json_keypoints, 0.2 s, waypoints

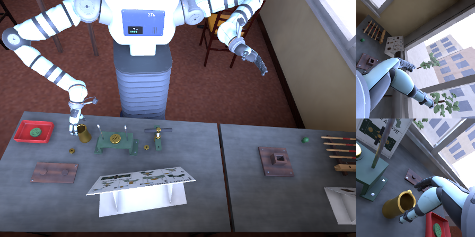R 356 -351 128, 0 0 -100, 91 -42 0, 76, tips 13 -5 105, 20 83 106, 5 84 105. L 456 361 617, 94 -28 17, -33 -88 35, 81, tips 13 10 103, 18 -89 104, 3 -89 105. Base. Camera 954 -74 1094, -52 21 -83, 18 98 13
{"right": {"points": [355.3, -351.5, 248.3, 311.8, -330.9, 128.3, 399.4, -371.1, 128.4], "thumb": [12.7, -5.3, 104.6], "index": [20.1, 83.4, 105.7], "middle": [5.2, 84.0, 105.1]}, "left": {"points": [343.2, 395.5, 596.5, 439.9, 317.2, 634.7, 472.9, 405.5, 599.5], "thumb": [12.7, 10.3, 103.3], "index": [17.8, -89.0, 104.3], "middle": [3.4, -89.5, 105.3]}, "base": [0.0, 0.0, 0.000]}

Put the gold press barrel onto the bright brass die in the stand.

{"right": {"points": [355.1, -352.4, 236.8, 315.5, -333.6, 116.8, 395.3, -370.2, 116.8], "thumb": [12.7, -0.3, 104.6], "index": [20.1, 79.4, 105.7], "middle": [5.2, 79.0, 105.1]}, "left": {"points": [343.4, 395.4, 596.4, 440.0, 317.2, 634.7, 473.1, 405.4, 599.4]}, "base": [0.0, 0.1, 0.000]}
